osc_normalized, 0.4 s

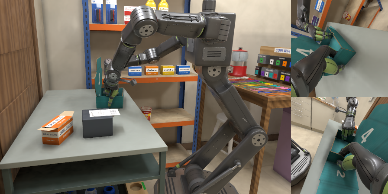R 492 -161 32, -28 26 -93, 7 97 25, 0, tips 11 44 122, 23 55 126, 6 57 126, -11 43 57, -22 41 50. L 504 50 26, 32 -2 -95, 8 100 0, 5, tips 18 -34 125, 23 -55 125, 6 -54 124, -10 -43 53, -22 -42 51. Base. Camera 343 1208 372, -2 -97 -26, -100 2 2

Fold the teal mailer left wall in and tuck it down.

[0.010, 0.001, 0.000, 0.001, 0.006, 0.001, 1.00, 0.000, 0.000, 0.000, 0.000, 0.000, 0.000, 0.000, 0.000, 0.000, 0.000, 0.000, 0.000, 0.000, 0.000, 0.000, 0.008, -0.002, 0.136, 0.001, 0.003, 0.000, 0.99, 0.000, 0.000, 0.000, 0.000, 0.000, 0.000, 0.000, 0.000, 0.000, 0.000, 0.000, 0.000, 0.000, 0.000, 0.000, 0.000, 0.000, 0.000]
